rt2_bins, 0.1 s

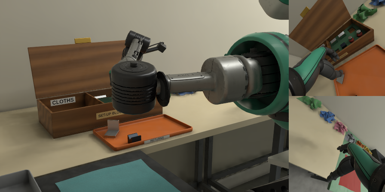R 435 -347 135, 0 0 -100, 100 0 0, 96, tips 15 -12 123, 21 106 124, 4 106 125, -13 107 122, -28 104 102. L 522 328 134, 2 0 -100, -100 -3 -2, 39, tips 15 -20 125, 24 -74 125, 6 -74 125, -10 -40 66, -21 -39 59. Base. Camera -450 814 434, 84 -48 -27, -50 -87 -1

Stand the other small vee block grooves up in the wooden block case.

0 128 128 128 128 128 128 0 128 128 128 128 128 128 128 128 128 128 128 128 128 128 128 114 132 126 128 128 128 150 128 128 128 128 128 128 128 128 128 128 128 128 128 128 128 128 128 128
